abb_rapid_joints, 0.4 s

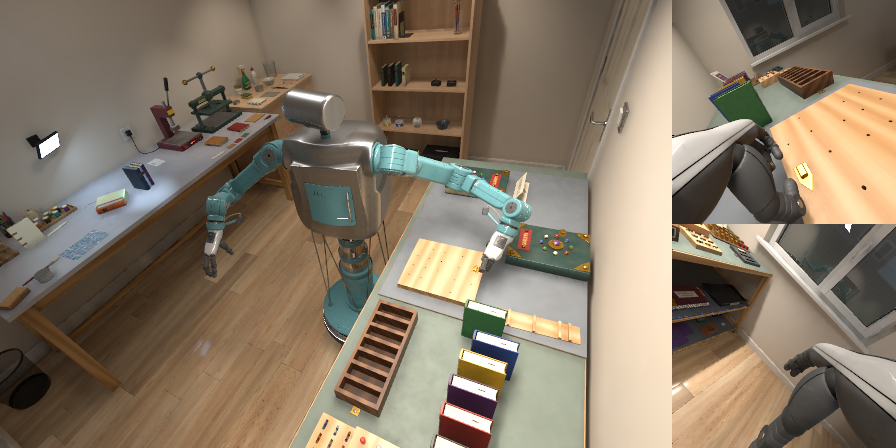R joints 25 53 -12 124 43 -86 34, 465 -326 128, 0 0 -100, 100 0 0, 96, tips 15 -12 123, 21 106 124, 4 106 125. L joints -42 39 66 92 98 -81 -45, 191 578 58, 0 -30 -96, -100 9 -3, 19, tips 17 -23 106, 17 -71 107, 6 -43 74. Torso joints 329. Base. Camera 1102 554 1014, -67 -38 -63, -37 92 -15
T_ROB_R: MoveAbsJ [24.6,53.5,-12.2,124.4,42.7,-85.9,34.0], vmax, fine, tool0;
T_ROB_R: g_MoveTo 96.0;
T_ROB_R: Set_thumb [15.0,-12.0,123.1];
T_ROB_R: Set_index [21.2,105.6,124.3];
T_ROB_R: Set_middle [4.0,106.3,125.3];
T_ROB_L: MoveAbsJ [-42.3,38.9,66.0,92.3,98.4,-80.8,-44.8], vmax, fine, tool0;
T_ROB_L: g_MoveTo 19.4;
T_ROB_L: Set_thumb [17.2,-22.8,106.4];
T_ROB_L: Set_index [17.1,-71.0,107.3];
T_ROB_L: Set_middle [6.2,-43.4,74.1];
Set_torso [329.0];
Set_base [0.0,0.0,0.0];

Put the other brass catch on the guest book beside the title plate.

T_ROB_L: MoveAbsJ [-41.0,39.9,64.3,88.7,99.8,-81.8,-45.6], vmax, fine, tool0;
T_ROB_L: g_MoveTo 19.5;
T_ROB_L: Set_thumb [17.1,-22.7,106.9];
T_ROB_L: Set_index [16.7,-70.5,107.2];
T_ROB_L: Set_middle [6.2,-43.5,73.7];
Set_base [-0.1,0.1,0.0];
